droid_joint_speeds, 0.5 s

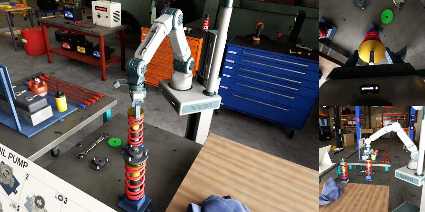R joints -37 32 2 91 -1 57 46, 487 342 271, 0 1 -100, -12 -99 -1, 78. Torso joints 517. Base. Camera 773 1217 868, -36 -77 -52, -92 38 7

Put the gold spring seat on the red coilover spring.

[0.00, -0.01, 0.00, -0.02, 0.00, 0.02, 0.00, 0.13, 0.000, 0.000, 0.000, 0.000]
